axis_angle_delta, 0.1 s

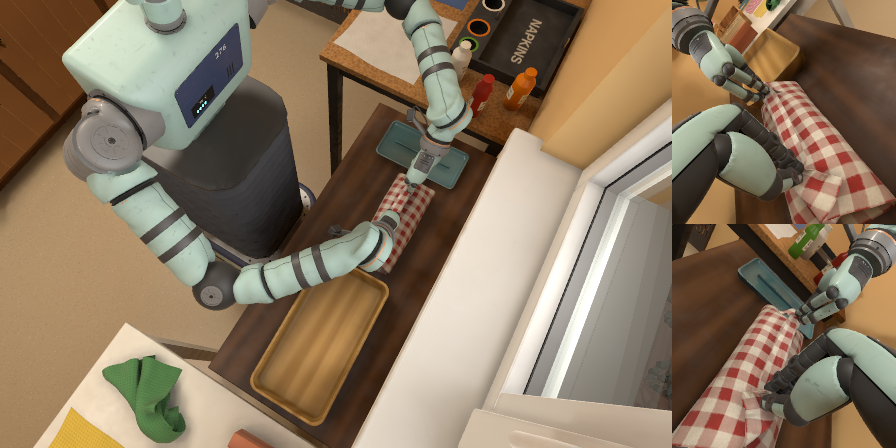R 531 -18 86, -1 2 -100, 11 99 2, 0, tips 13 25 104, 18 36 103, 4 37 105. L 531 116 83, 0 -2 -100, -9 100 -2, 0, tips 10 -29 103, 17 -32 102, 6 -36 105. Base. Camera 603 -333 984, -18 29 -94, 85 52 -1

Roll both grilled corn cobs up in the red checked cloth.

right position: 2.5 0.0 -1.1; rotation: -0.05 -0.17 -0.98 3.6; thumb: 0.2 1.8 -0.6; index: -0.2 -1.0 -0.5; middle: -0.1 -0.5 -0.3
left position: 2.4 0.0 -1.0; rotation: 0.07 -0.10 0.99 3.5; thumb: 0.4 -1.5 -0.5; index: -0.1 0.7 -0.4; middle: -0.1 0.5 -0.3
base: 0.0 0.0 0.0
